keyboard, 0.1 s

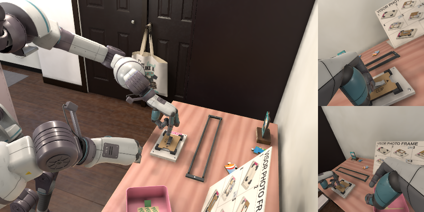R -73 533 578, 6 74 67, 100 1 -10, 10, tips 21 36 153, 23 79 155, 9 54 92. L 72 713 913, 19 97 -16, -93 23 30, 0, tips 30 -55 100, 26 -59 153, 9 -54 93. Base. Camera 776, 2 54 84, 100 -4 0

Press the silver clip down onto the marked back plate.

L> a1 f5 s7
